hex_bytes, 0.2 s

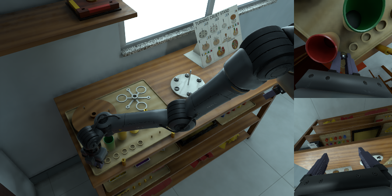R 631 779 767, -23 91 35, -84 0 -54, 94. L -215 898 445, 0 100 0, 94 0 -35, 18. Base. Camera 923, 0 73 68, 100 0 0

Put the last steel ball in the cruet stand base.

8008008008008008000007FE7FC7F0800800800FFF800800800
